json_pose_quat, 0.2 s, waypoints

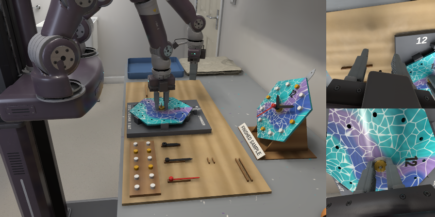R 364 22 71, 0 0 -100, 100 8 0, 24. L 526 193 130, 0 -1 -100, -30 -95 1, 51. Base. Camera 262 -889 530, 11 88 -46, 99 -12 0
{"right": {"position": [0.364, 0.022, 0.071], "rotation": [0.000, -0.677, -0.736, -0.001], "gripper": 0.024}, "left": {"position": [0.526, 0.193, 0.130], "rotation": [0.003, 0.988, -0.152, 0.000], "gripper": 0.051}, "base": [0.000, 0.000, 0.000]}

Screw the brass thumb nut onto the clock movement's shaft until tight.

{"right": {"rotation": [0.000, -0.842, -0.539, -0.001], "gripper": 0.000}, "left": {"position": [0.526, 0.192, 0.130]}}
